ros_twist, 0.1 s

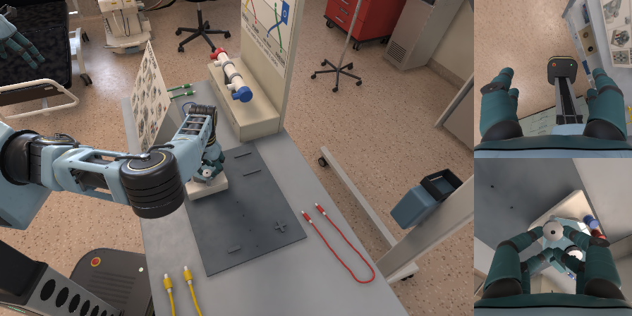R 291 -497 122, 0 1 -100, 8 100 1, 22, tips 18 -19 130, 19 19 131, -19 6 127, -19 -6 127. L 446 138 356, 0 0 -100, 0 -100 0, 112, tips 19 66 131, 19 -66 131, -19 -66 131, -19 66 131. Base. Camera -233 -677 848, 62 10 -78, 16 -99 0

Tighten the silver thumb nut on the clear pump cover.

right_twist: {linear: {x: -0.025, y: -0.035, z: -0.001}, angular: {x: -0.02, y: -0.02, z: -2.07}}
right_gripper: {position: 0.007}
right_thumb: {thumb_x: 0.000, thumb_y: 0.000, thumb_z: 0.000}
right_index: {index_x: 0.000, index_y: 0.000, index_z: 0.000}
right_middle: {middle_x: 0.000, middle_y: 0.000, middle_z: 0.000}
right_ring: {ring_x: 0.000, ring_y: 0.000, ring_z: 0.000}
left_twist: {linear: {x: 0.000, y: 0.000, z: 0.000}, angular: {x: 0.00, y: 0.00, z: 0.00}}
left_gripper: {position: 0.112}
left_thumb: {thumb_x: 0.000, thumb_y: 0.000, thumb_z: 0.000}
left_index: {index_x: 0.000, index_y: 0.000, index_z: 0.000}
left_middle: {middle_x: 0.000, middle_y: 0.000, middle_z: 0.000}
left_ring: {ring_x: 0.000, ring_y: 0.000, ring_z: 0.000}
cmd_vel: {linear: {x: 0.000, y: 0.000}, angular: {z: 0.00}}
